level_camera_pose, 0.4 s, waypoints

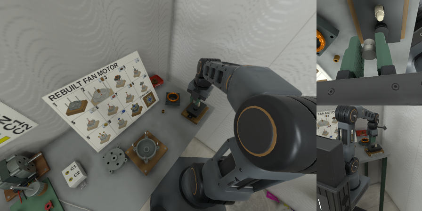R 189 448 387, -1 100 1, 76 1 -65, 20. Base. Camera 551, 0 79 62, 100 0 0
R547612347499600501576501435020 B500500500

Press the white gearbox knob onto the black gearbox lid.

R555614349500600501575501433000
